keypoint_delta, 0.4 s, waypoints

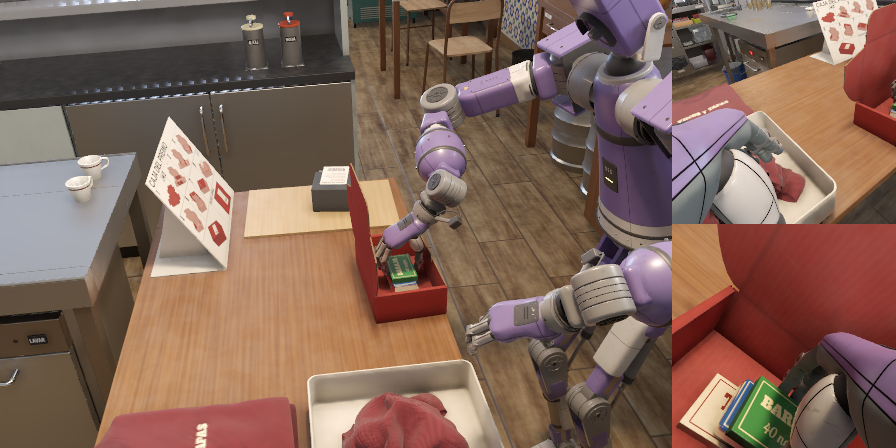R 101 888 1263, -1 100 7, -99 0 -16, 56, tips 15 9 124, 21 80 125, 4 80 126, -12 79 121. L 243 726 818, 8 91 41, 98 0 -20, 96, tips 15 12 123, 21 -106 124, 4 -106 126, -13 -107 122. Base. Camera 1764, -3 52 86, 100 6 0

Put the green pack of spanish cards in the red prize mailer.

R500501501508500501491500498t500495500i500506500m500507500r500506500 L500500500i500500500m500500500r500500500 B500500500
